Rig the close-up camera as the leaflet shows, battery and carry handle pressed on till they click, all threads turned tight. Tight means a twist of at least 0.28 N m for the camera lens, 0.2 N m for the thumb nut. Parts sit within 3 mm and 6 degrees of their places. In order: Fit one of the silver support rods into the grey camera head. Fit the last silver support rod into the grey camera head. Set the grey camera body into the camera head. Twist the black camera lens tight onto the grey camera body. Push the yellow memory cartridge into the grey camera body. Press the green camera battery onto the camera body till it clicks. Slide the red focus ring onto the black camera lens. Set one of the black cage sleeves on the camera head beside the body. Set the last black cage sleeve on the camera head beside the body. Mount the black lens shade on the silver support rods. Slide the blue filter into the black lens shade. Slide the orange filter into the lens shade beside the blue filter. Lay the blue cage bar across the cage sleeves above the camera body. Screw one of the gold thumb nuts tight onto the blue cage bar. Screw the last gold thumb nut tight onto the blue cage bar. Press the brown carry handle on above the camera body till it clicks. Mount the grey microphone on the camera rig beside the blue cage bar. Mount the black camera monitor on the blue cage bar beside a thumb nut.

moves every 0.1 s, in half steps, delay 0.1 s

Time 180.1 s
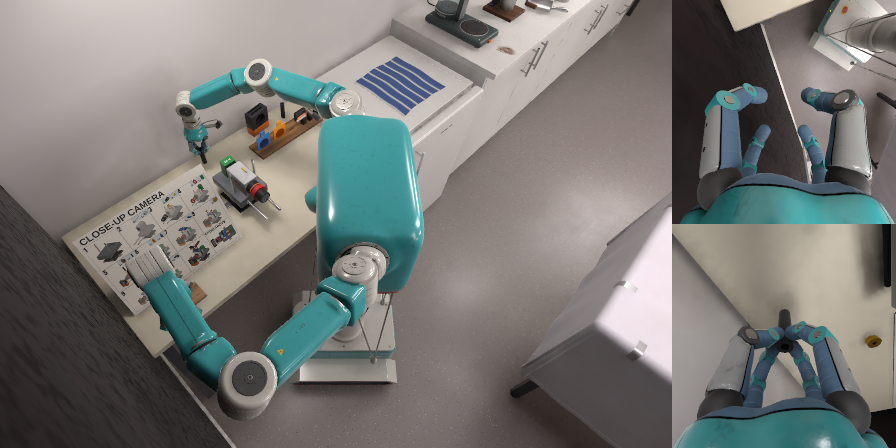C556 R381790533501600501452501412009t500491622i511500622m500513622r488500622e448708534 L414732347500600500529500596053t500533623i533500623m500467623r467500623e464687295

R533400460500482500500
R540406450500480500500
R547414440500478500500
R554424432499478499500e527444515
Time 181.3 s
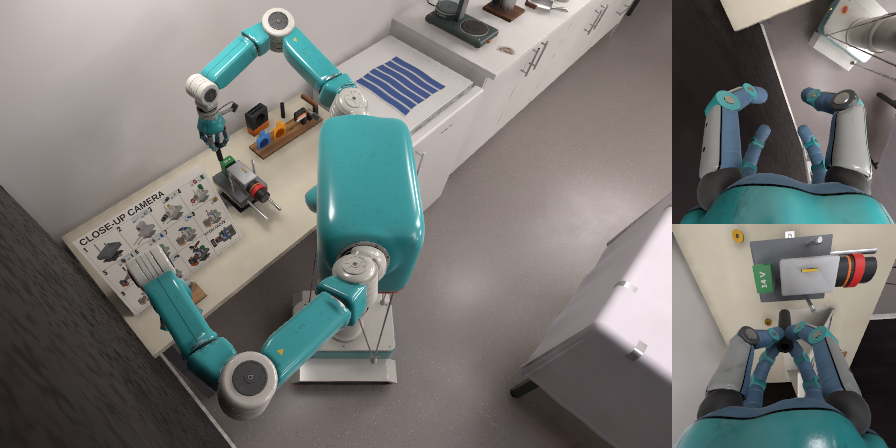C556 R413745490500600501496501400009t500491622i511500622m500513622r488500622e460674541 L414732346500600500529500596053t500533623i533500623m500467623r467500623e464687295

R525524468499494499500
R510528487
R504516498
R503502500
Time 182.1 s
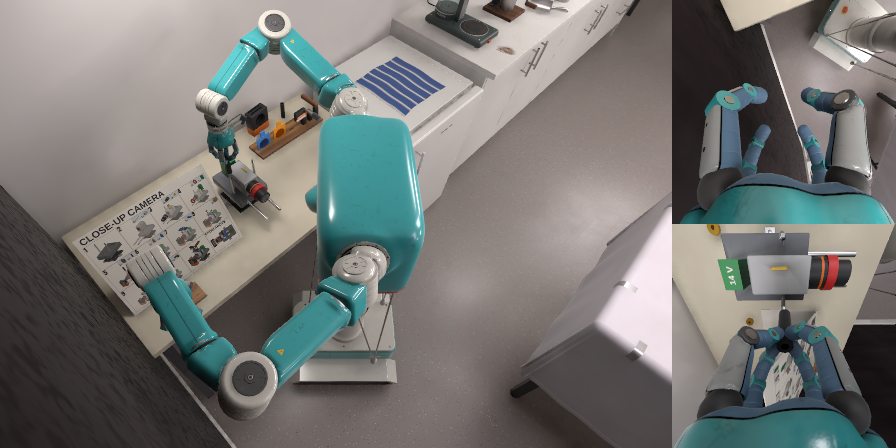C556 R418750484500600500500500400009t500491622i511500622m500513622r488500622e459676540 L414732347500600500529500596053t500533623i533500623m500467623r467500623e464687295

R500512503
R501510501
R501510501499500501500
R503510500
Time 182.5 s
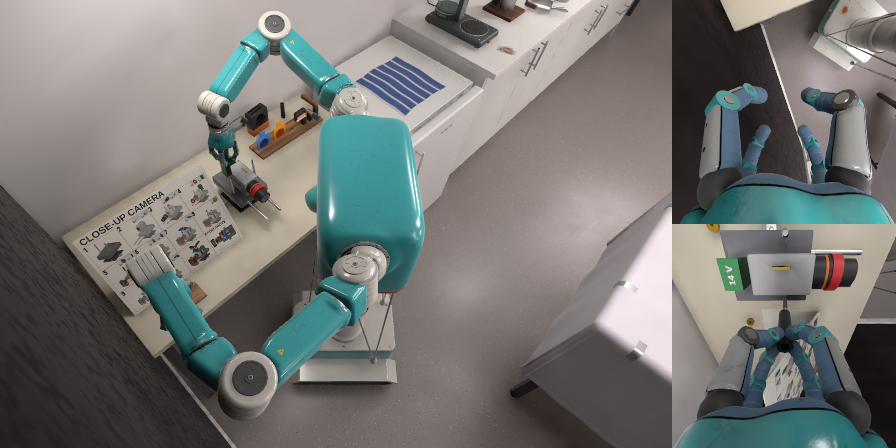C556 R417753484498600499500499400009t500491622i511500622m500513622r488500622e459677541 L414732347500600500529500596053t500533623i533500623m500467623r467500623e464687295

hold
hold
hold
R500510500
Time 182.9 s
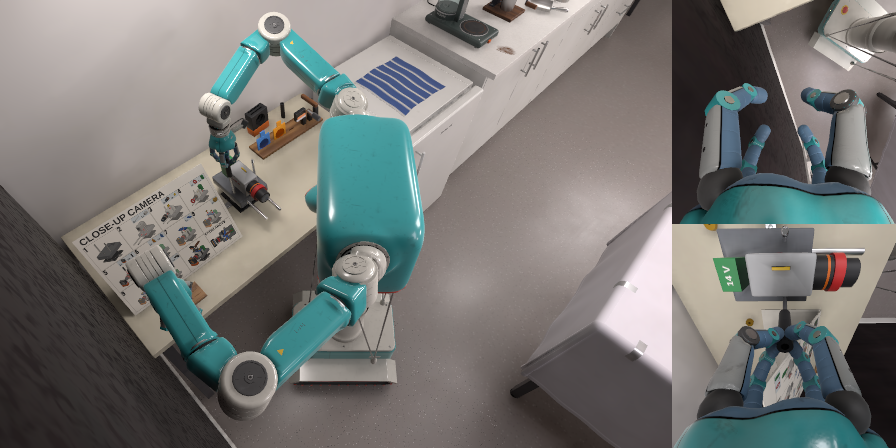C556 R418754484498600499500499400009t500491622i511500622m500513622r488500622e458678541 L414732347500600500529500596053t500533623i533500623m500467623r467500623e464687295

R501522501
R501530501
R501536501
R500538500
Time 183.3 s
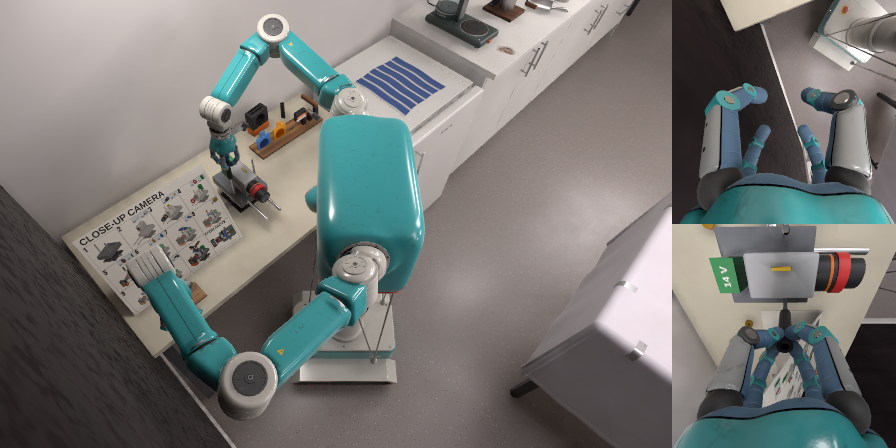C556 R418758484498600499500499400009t500491622i511500622m500513622r488500622e457680541 L414732347500600500529500596053t500533623i533500623m500467623r467500623e464687295

R501536499500500500500
R503536500t500535465i457501446m500455443r544500443e489514492
R501536501
R500534500
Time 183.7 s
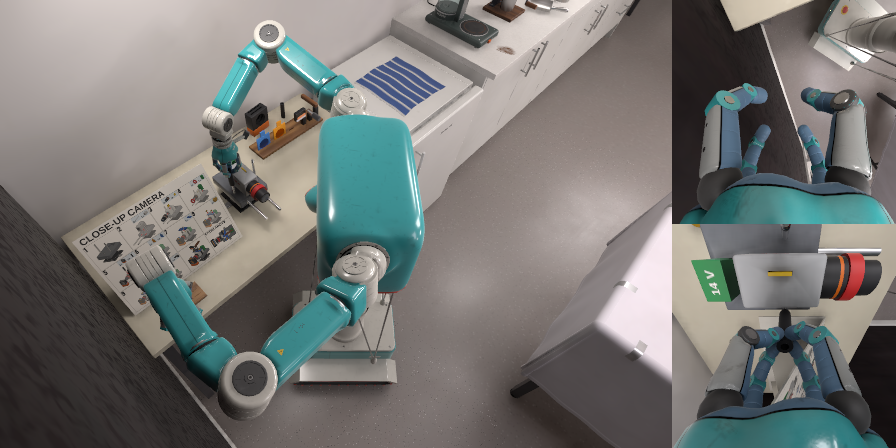C556 R418767484498600499500499400009t500491622i511500622m500513622r488500622e455684540 L414732347500600500529500596053t500533623i533500623m500467623r467500623e464687295

R500532500
R500526500
R500518500
R500508500
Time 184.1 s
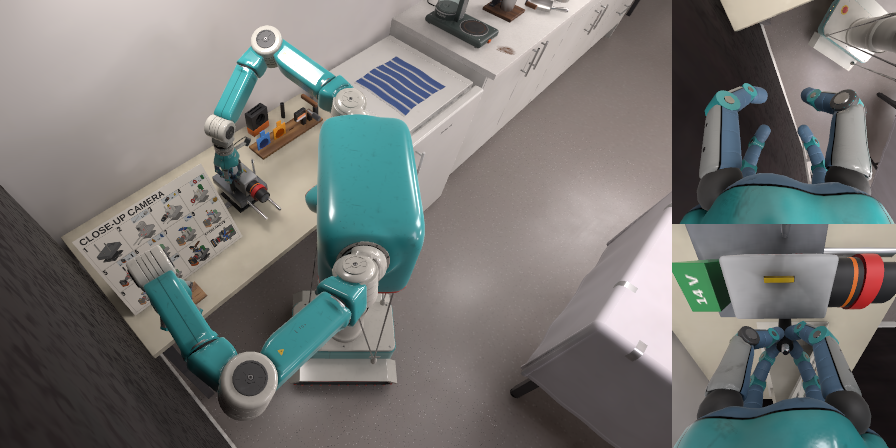C556 R418775484498600499500499400009t500491622i511500622m500513622r488500622e453688539 L414732347500600500529500596053t500533623i533500623m500467623r467500623e464687295

hold
hold
hold
Rt500514488i474501478m499471476r528501476
